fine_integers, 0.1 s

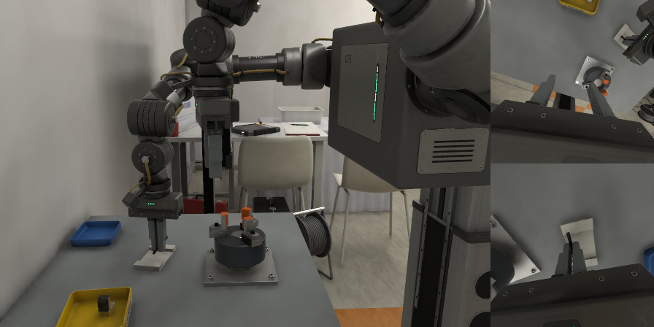R 536 -109 45, 0 0 -100, 96 -29 0, 4. L 420 70 271, 0 0 -100, 6 -100 0, 60. Base. Camera 460 784 457, -13 -96 -25, -99 13 0
53568,-10913,4459,-25246,-18650,4,439,41979,7024,27126,31401,925,-45,6035,0,0,0

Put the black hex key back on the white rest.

53584,-10912,3242,-25232,-18660,15,24,41998,7005,27121,31403,926,-46,6035,-5,-1,3
